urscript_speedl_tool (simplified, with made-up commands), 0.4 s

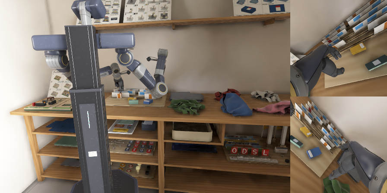R 102 254 1468, 0 100 0, -8 0 100, 96, tips 15 -12 123, 21 106 124, 4 106 125, -13 107 122, -28 104 102. L -221 358 1541, 0 100 0, -4 0 -100, 38, tips 15 -21 125, 24 -74 125, 7 -73 125, -10 -41 66, -21 -39 59. Base. Camera 477, -1 26 97, 100 3 0

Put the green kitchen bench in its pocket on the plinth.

right: speedl(in_tool([0.000, 0.000, 0.000, 0.00, 0.00, 0.00]), a=5)
right: rq_move(0)
right: set_thumb([0.000, 0.000, 0.000])
right: set_index([0.000, 0.000, 0.000])
right: set_middle([0.000, 0.000, 0.000])
right: set_ring([0.000, 0.000, 0.000])
right: set_little([0.000, 0.000, 0.000])
left: speedl(in_tool([0.210, 0.079, 0.009, 0.00, 0.00, 0.00]), a=5)
left: rq_move(153)
left: set_thumb([0.000, 0.000, 0.000])
left: set_index([0.000, 0.000, 0.000])
left: set_middle([0.000, 0.000, 0.000])
left: set_ring([0.000, 0.000, 0.000])
left: set_little([0.000, 0.000, 0.000])
set_base([0.000, 0.000, 0.000])
